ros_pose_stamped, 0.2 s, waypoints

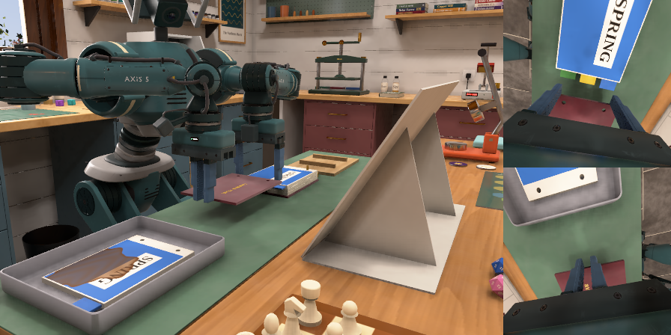R 421 -341 58, 0 -2 -100, -100 2 0, 14. L 425 -142 58, 1 3 -100, 100 -2 1, 90. Base. Camera 871 -941 291, -49 84 -23, 86 50 1
right_pose: {position: {x: 0.4209, y: -0.3407, z: 0.0585}, orientation: {x: 0.698, y: -0.716, z: 0.008, w: 0.007}}
right_gripper: {position: 0.0136}
left_pose: {position: {x: 0.4253, y: -0.1415, z: 0.0580}, orientation: {x: -0.714, y: -0.700, z: -0.013, w: 0.007}}
left_gripper: {position: 0.0897}
base: {forward: 0.0000, left: 0.0000, turn_left: 0.000}

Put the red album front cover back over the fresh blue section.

right_pose: {position: {x: 0.4212, y: -0.2890, z: 0.0679}, orientation: {x: 0.701, y: -0.713, z: -0.001, w: -0.001}}
left_pose: {position: {x: 0.4237, y: -0.1045, z: 0.0682}, orientation: {x: -0.714, y: -0.700, z: -0.003, w: -0.001}}
left_gripper: {position: 0.0896}
